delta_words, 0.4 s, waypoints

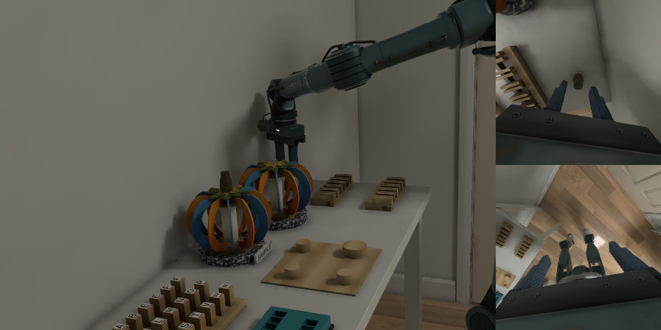R 633 112 1678, 0 100 0, 89 0 46, 110. L 70 455 1554, 0 100 0, -56 0 83, 42. Base. Camera 518, -2 27 96, 100 8 0

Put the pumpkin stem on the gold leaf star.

L right 2 down 46 away 1 tipaway 0 B500500500
